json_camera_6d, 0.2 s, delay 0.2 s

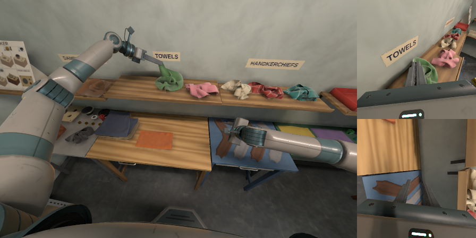R 286 52 732, -6 -6 100, 30 -95 -4, 41. L -112 -340 722, 75 5 66, 57 45 -69, 2. Base. Camera 1606, 0 -67 -74
{"right": {"position": [0.286, 0.052, 0.732], "rotation": [-0.952, -0.297, -0.074, 0.301, -0.953, -0.044], "gripper": 0.041}, "left": {"position": [-0.112, -0.340, 0.722], "rotation": [0.326, -0.893, -0.311, 0.571, 0.448, -0.688], "gripper": 0.002}, "base": [0.000, 0.000, 0.000]}

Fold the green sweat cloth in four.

{"right": {"position": [0.278, 0.073, 0.710], "rotation": [-0.917, -0.353, -0.185, 0.353, -0.935, 0.035], "gripper": 0.041}, "left": {"position": [-0.113, -0.366, 0.633], "rotation": [0.496, -0.773, -0.395, 0.526, 0.629, -0.572], "gripper": 0.000}, "base": [0.000, 0.000, 0.000]}
